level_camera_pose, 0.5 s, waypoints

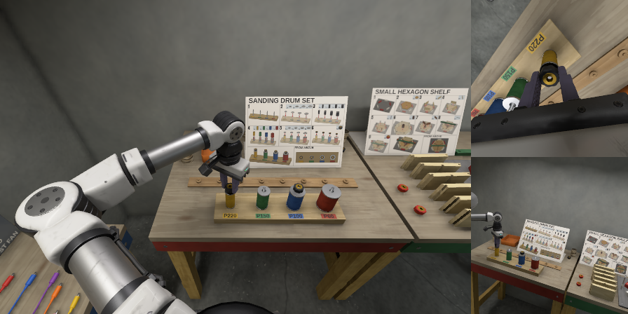R -18 503 431, 0 100 0, -85 0 53, 29. Base. Head 0 41. Camera 634, 0 66 75, 100 0 0
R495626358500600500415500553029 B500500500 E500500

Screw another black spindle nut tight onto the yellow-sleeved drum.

R495626358500600500415500553042
